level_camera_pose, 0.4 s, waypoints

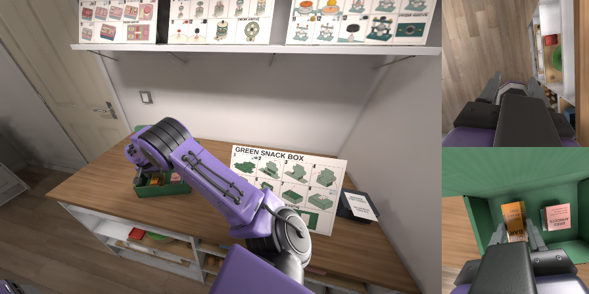R -329 555 516, -3 96 29, 99 -1 11, 45. L -430 453 40, -29 94 18, 52 0 85, 60. Base. Head -59 36. Camera 619, 0 59 81, 100 0 0
R418639379497596529599499511045 L393613260471594518552500585060 B500500500 E500500

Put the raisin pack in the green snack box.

R434626383497596529599499511045
